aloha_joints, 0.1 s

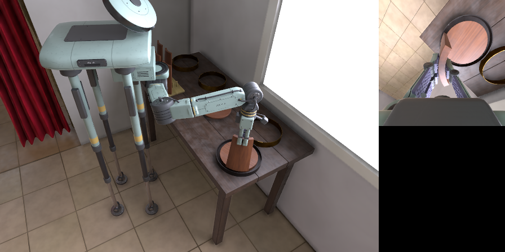R joints 89 106 -78 88 100 -105 -161, 608 -390 228, -4 -10 -99, 32 94 -11, 13. Torso joints 600. Base. Camera 293 -1200 1103, 7 72 -69, 100 -8 1
[1.555, 1.853, -1.356, 1.527, 1.747, -1.826, -2.804, 0.11, 0.600, 0.000, 0.000, 0.000]

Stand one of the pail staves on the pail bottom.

[1.561, 1.843, -1.358, 1.540, 1.739, -1.819, -2.801, 0.00, 0.600, 0.000, 0.000, 0.000]
